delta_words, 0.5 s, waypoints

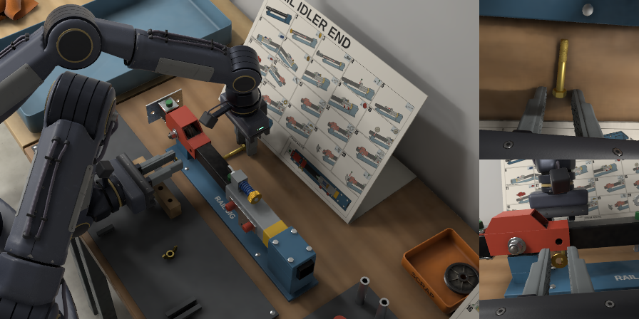R -131 1136 916, 82 1 57, 57 0 -82, 18. L 12 1199 1012, 5 100 3, -55 0 84, 28. Base. Camera 1206, 0 78 63, 100 0 0

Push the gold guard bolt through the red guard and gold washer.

R right 0 close 18 L right 1 close 28 B500500500
